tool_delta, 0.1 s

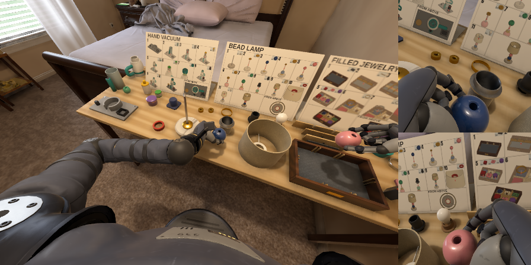R 436 317 218, -65 67 37, 49 0 87, 30, tips 15 16 124, 15 77 125, 6 45 63, -10 43 56, -22 42 51. L 76 431 321, 74 64 21, 27 0 -96, 35, tips 15 -13 124, 15 -81 125, 6 -44 64, -9 -41 57, -21 -40 52. Base. Camera 508, 0 79 61, 100 0 0

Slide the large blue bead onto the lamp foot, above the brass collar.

R500500500500500500485t502513498i502486498m500500500r500500500l501499501 L535493464500500500485t501485498i501514498m500499498r499500499l500500500 B500500500
